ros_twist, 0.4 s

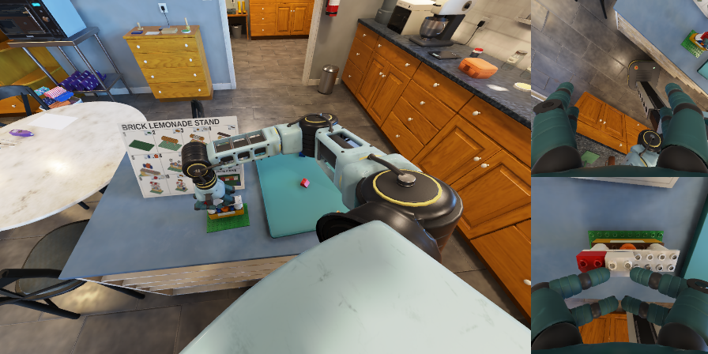R 433 -120 113, -2 -1 -100, -50 -87 2, 20, tips 19 -17 109, 19 19 109, -19 10 105, -19 -9 105. L 355 354 565, 0 0 -100, 0 -100 0, 112, tips 19 66 131, 19 -66 131, -19 -66 131, -19 66 131. Base. Head -41 52. Camera 109 -49 646, 46 -40 -79, -66 -75 0

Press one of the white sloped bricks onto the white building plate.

right_twist: {linear: {x: -0.001, y: 0.001, z: -0.011}, angular: {x: 0.00, y: 0.00, z: -0.01}}
right_gripper: {position: 0.005}
right_thumb: {thumb_x: 0.000, thumb_y: 0.000, thumb_z: 0.000}
right_index: {index_x: 0.000, index_y: 0.000, index_z: 0.000}
right_middle: {middle_x: 0.000, middle_y: 0.000, middle_z: 0.000}
right_ring: {ring_x: 0.000, ring_y: 0.000, ring_z: 0.000}
left_twist: {linear: {x: 0.000, y: 0.000, z: 0.000}, angular: {x: 0.00, y: 0.00, z: 0.00}}
left_gripper: {position: 0.112}
left_thumb: {thumb_x: 0.000, thumb_y: 0.000, thumb_z: 0.000}
left_index: {index_x: 0.000, index_y: 0.000, index_z: 0.000}
left_middle: {middle_x: 0.000, middle_y: 0.000, middle_z: 0.000}
left_ring: {ring_x: 0.000, ring_y: 0.000, ring_z: 0.000}
cmd_vel: {linear: {x: 0.000, y: 0.000}, angular: {z: 0.000}}
head: {pan: 0.00, tilt: 0.00}
